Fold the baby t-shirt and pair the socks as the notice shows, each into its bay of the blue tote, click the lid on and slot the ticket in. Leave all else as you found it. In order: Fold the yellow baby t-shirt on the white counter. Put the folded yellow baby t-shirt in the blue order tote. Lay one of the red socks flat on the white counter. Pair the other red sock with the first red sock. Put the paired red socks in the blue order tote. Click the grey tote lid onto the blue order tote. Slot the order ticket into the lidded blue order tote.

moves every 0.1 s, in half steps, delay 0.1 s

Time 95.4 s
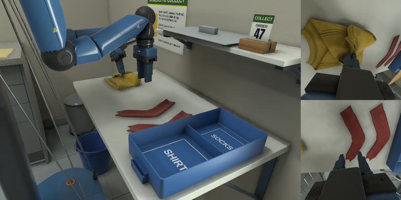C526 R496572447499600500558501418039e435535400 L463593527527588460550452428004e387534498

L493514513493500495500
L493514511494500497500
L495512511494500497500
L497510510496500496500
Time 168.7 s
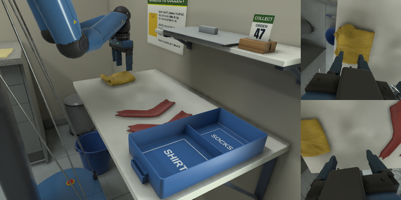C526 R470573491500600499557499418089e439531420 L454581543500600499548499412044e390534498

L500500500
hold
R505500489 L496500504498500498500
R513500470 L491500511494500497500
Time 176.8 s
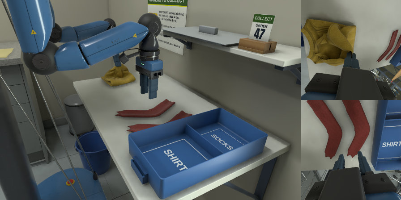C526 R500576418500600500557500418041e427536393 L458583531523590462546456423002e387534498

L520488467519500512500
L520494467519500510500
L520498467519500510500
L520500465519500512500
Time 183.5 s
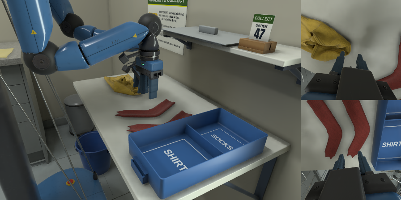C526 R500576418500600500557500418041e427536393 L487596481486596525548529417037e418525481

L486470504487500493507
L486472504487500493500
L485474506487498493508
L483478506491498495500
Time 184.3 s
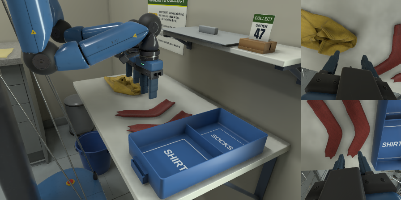C526 R500576418500600500557500418041e427536393 L480584484495600509551510414066e404531486

L473484525494500497508
L473482527494500497500
L471484529496500496508
L467486532496500496500
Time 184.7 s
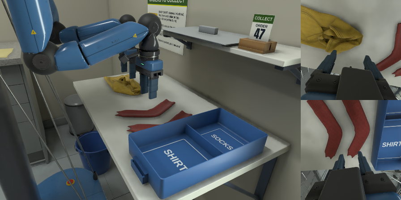C526 R500576418500600500557500418041e427536393 L475580489498600503551504414082e396533488

L475488525496500498500
hold
L498500502500500500500
hold
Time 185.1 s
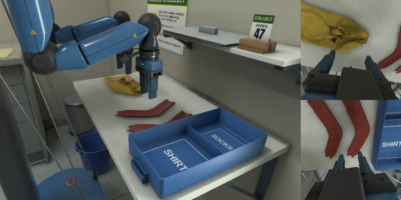C526 R500576418500600500557500418041e427536393 L470578494500600500551500414090e391534489

hold
L497506510500500500492
L494514521500502500481
L493518525
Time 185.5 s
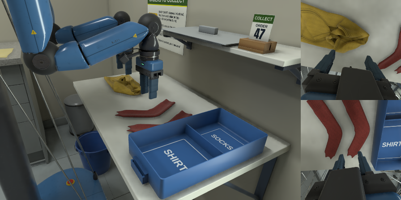C526 R500576418500600500557500418041e427536393 L470579495500600501551500414090e391534489

L493520527500502500469
L493522529
L493522529500502500466
L493524527
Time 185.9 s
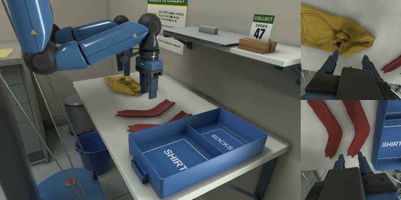C526 R500576418500600500557500418041e427536393 L468583501500600500549500413065e389535490

L493526525500502500480
L494526519500504500500
L495524511
L497524506
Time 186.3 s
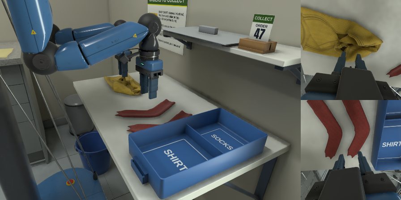C526 R500576418500600500557500418041e427536393 L467589506500600500548500412030e389535491

L498526504
L498524502
L500522500
L500522500
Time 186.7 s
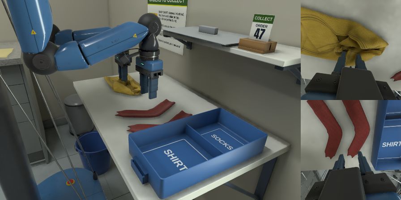C526 R500576418500600500557500418041e427536393 L466595507500600500547500412031e388535491

L500520500
L498518500
L500516500
L500514500
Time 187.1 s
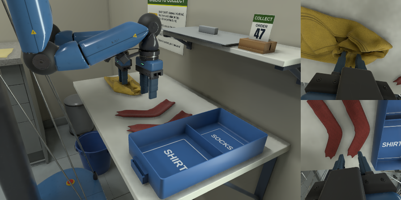C526 R500576418500600500557500418041e427536393 L466599507500600500547500412030e388535491

L500512500
hold
hold
hold
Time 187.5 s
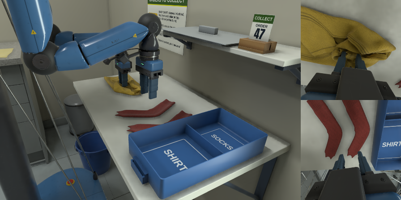C526 R500576418500600500557500418041e427536393 L466602507500600500547500412030e388535491

L500500500
hold
L500500500500502500495
hold
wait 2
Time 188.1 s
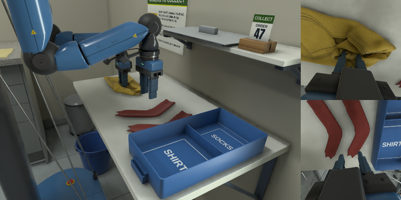C526 R500576418500600500557500418041e427536393 L466602507500600500547500411030e389535491

hold
hold
L500498500500498500495
L502498498
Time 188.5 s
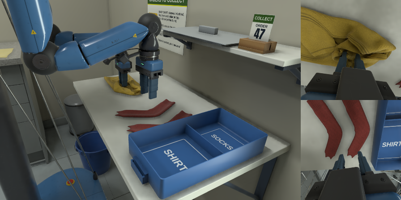C526 R500576418500600500557500418041e427536393 L466602507500600500547500411026e389535491

L502500498500500500495
L502500498
L502500496500500500495
L502500496
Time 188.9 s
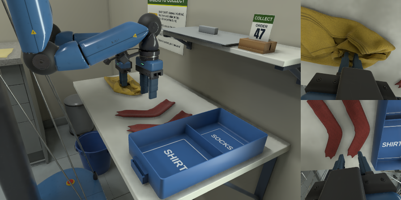C526 R500576418500600500557500418041e427536393 L467602507500600500547500412016e389535491

L502500498500500500497
L502500498
L502500496500500500495
hold
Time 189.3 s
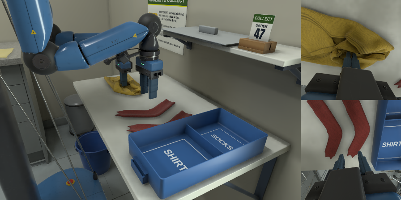C526 R500576418500600500557500418041e427536393 L467602506500600500547500412005e389535491

L500498498
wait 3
L500500500
hold
hold
L500494498500506500500
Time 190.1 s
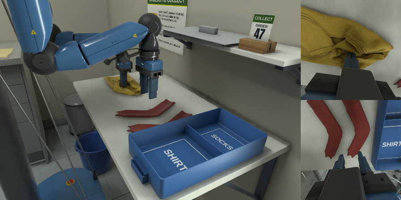C526 R500576418500600500557500418041e427536393 L467602506500600500547500412002e389535491

L500486498500510500500
L498482496500512500500
L498482496500512500500
L497480494500514500500
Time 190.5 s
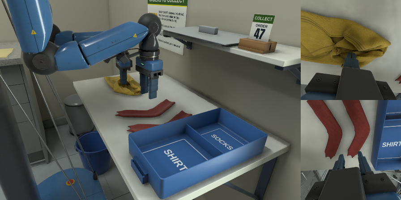C526 R500576418500600500557500418041e427536393 L467599505500600500541500409002e389535491

L497480494500516500500
L497480492500516500500
L497482492500518502500
L497484490500518502500
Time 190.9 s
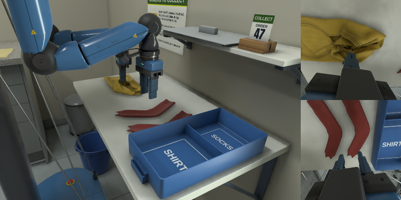C526 R500576418500600500557500418041e427536393 L466595504500600500529500404002e388535490

L497486490498518500500
L495490489498522498500
L495492489498524496500
L494494485497526494500
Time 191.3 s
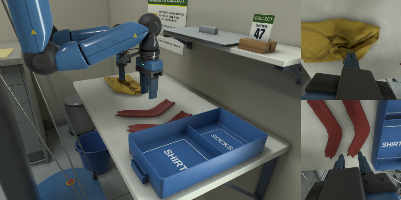C526 R500576418500600500557500418041e427536393 L465592501501600499514499401002e386535490

L494496483497528494500
L492496483495530494500
L492496481495530493500
L492498479495528493500
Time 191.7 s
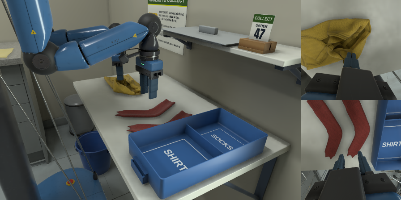C526 R500576418500600500557500418041e427536393 L464591498505600496492496400002e383535489

L492498479497528494500
L491498477497528494500
L491498475495528493500
L491496475495526494500
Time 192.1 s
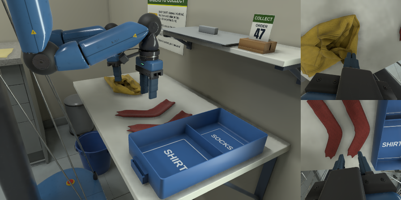C526 R500576418500600500557500418041e427536393 L462590493509599492471495404002e378536489

L489498475495524494500
L489498477497524494500
L489498477497524494500
L491500477498522496500
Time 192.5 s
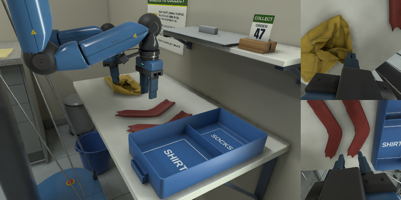C526 R500576418500600500557500418041e427536393 L460590488511599488453495412002e374536488

L492500479498520496500
L494500481498516496500
L494500483498514496500
L495500489498510498500
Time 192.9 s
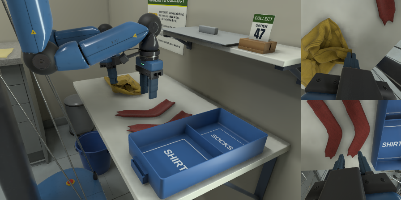C526 R500576418500600500557500418041e427536393 L458590483512598485441495419002e372535488

hold
hold
hold
hold
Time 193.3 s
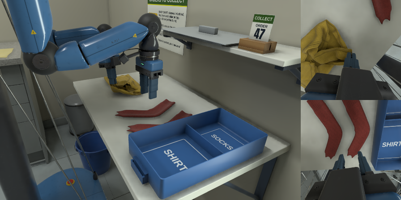C526 R500576418500600500557500418041e427536393 L458590482512598483439494421002e371535488

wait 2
R501500510502494498500 L500500500502500498500
R501500522502486498500 L500500498502502498500
R499500528502480498500 L498500498502504498500
R502498532502478498500 L498500498502504496500
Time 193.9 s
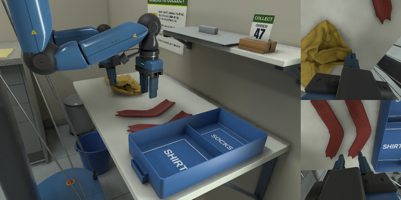C526 R500576421501600501561500421041e427536393 L458590482513598484439495421002e370535488

R500500536502478498500 L498500498502504496500
R499500540502476498500 L498500498502504496500
R499500542502474498500 L500500498502504496500
R501500544502472496500 L498500498502504498500
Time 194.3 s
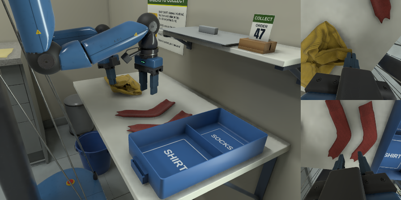C526 R500576429502600502574500433041e429536394 L457590481516598485436498423002e368535488

R499502546502470496500 L498500498502506498500
R498502549504470498503 L498500498502506496500
R496502551504470498500 L498500498502506496500
R496502553502468496500 L498502498504506496500
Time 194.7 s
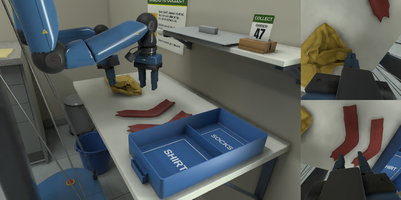C526 R500576439504600504587499451041e431535396 L457590481517597485433501425002e367535488

R496502553502468496500 L498502496504504496500
R496502555504468496500 L498500496501504494500
R496502557506468495500 L500500498501506494500
R492504555506468497500 L498500498502506496500
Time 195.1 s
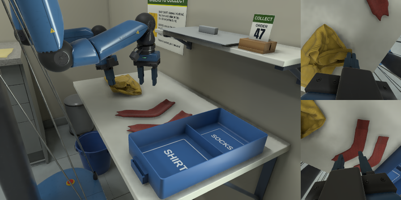C526 R499577451506600506596496473044e434535399 L457591480521597487431505428002e365535488

R492506555506466497503 L498500496502506496500
R492506557504466496500 L498500496504506496500
R492508557504468496500 L498502498504504496500
R492508555506470497504 L498502498502504496500
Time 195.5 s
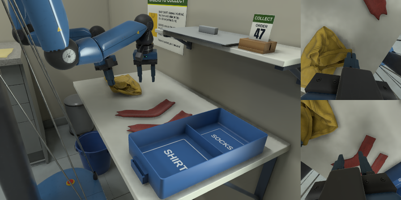C526 R498578463506599511600494499044e437534403 L456591480523596487428508431002e363535489

R492508553506472497500 L498500498502506496500
R492508551506472495500 L498500498502506496500
R492508549504472498500 L500500498502504496500
R492508549504474498500 L500500498502504496500
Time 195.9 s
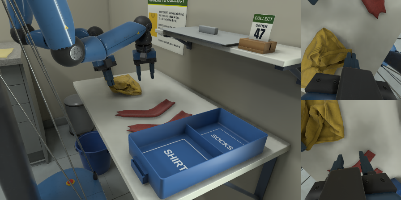C526 R496580475506599516597491521048e440534407 L456591480526596488426511434002e361534489

R491508545504476498500 L498500498502504496500
R491508541504478498503 L498500498502504498500
R492506537504480498500 L498500498502504498500
R494506533504484498500 L500500498502502498500
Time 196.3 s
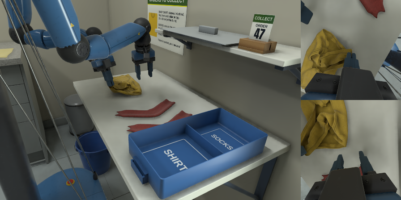C526 R495582485504598519592489538048e442532412 L455591479528595488424514436002e359534489

R496504519502490498500
hold
hold
hold
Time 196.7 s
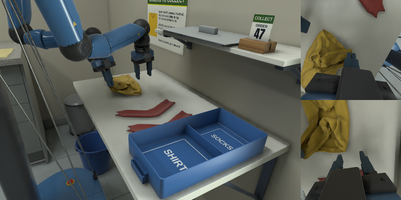C526 R494583490504598520588487546051e443532414 L455591479529595489424515437002e359534489

hold
hold
R493504505498500502497
R485508508498500504500
R479510512496500504500
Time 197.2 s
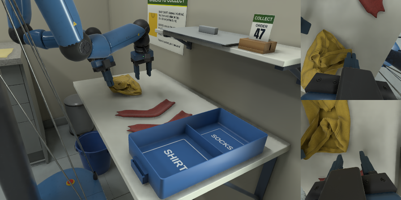C526 R493584490503598520588488546051e443532415 L455591479529595489424515437002e359534489

R477512513496500504500
R477514513496500504500
R477516513495498507496
R477518513495498507500
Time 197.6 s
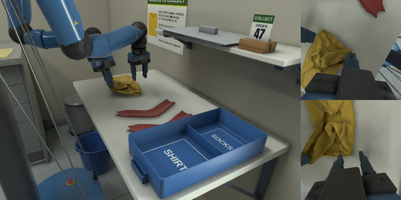C526 R488587493500599517588492546044e443531417 L455591479529595489424515437002e359534489

R479518512495500507500
R481520510495500507500
R485520508495500507500
R487522508
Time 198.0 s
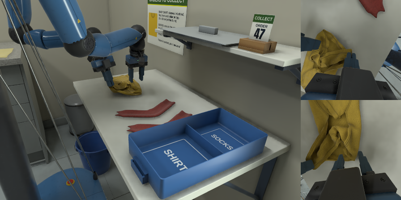C526 R483592496494599513588499547044e444530420 L455591479529595489424515437002e359534489

R489522507500500502497
R491522505500500500497
R492522503500500500497
R492522503
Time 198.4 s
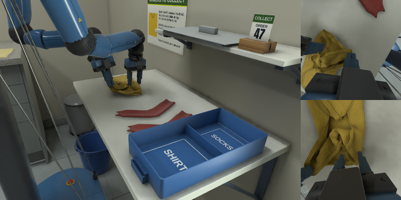C526 R481596497493599512588501547041e444529422 L455591479529595489424515437002e359534489

R494522503
R496520502
R496518502
R498516502
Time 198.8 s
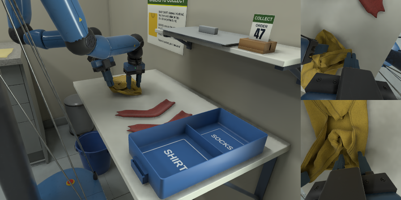C526 R480601498493599512588501547041e444529423 L455591479529595489424515437002e359534489

R498514500
R500508500
hold
hold
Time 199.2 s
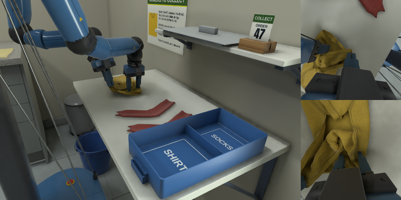C526 R480604498493599512588501547041e445529423 L455591479529595489424515437002e359534489

hold
R500500500500500500495
hold
hold
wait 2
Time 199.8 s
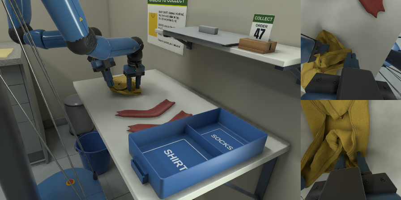C526 R480604498493599512588501547036e445528424 L455591479529595489424515437002e359534489

hold
R500498500500500500494
hold
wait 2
R498500500500500500494
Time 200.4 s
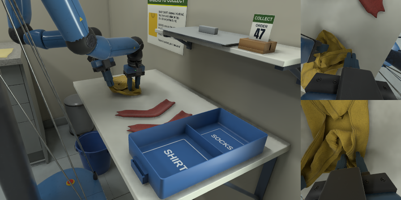C526 R480604498493599512588501547030e445528424 L455591479529595489424515437002e359534489

hold
hold
hold
R500500498500500500494
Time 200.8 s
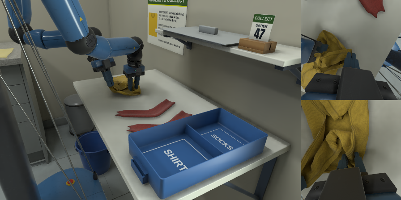C526 R480604498493599512588501547024e444528424 L455591479529595489424515437002e359534489

hold
hold
hold
R500500500500500500494
hold
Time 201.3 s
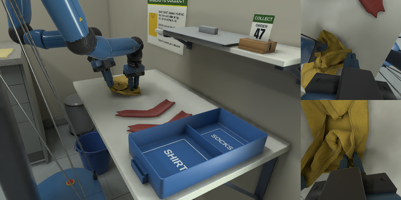C526 R480604498493599512588501547018e444529423 L455591479529595489424515437002e359534489

hold
hold
R500498500500500500496
hold
hold
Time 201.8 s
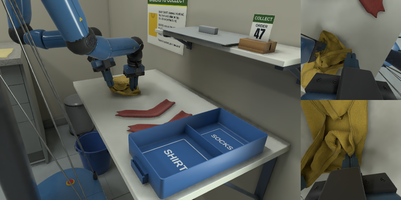C526 R480604498493599512588501547006e444529423 L455591479529595489424515437002e359534489

R500500500
R500500500500500500495
hold
hold
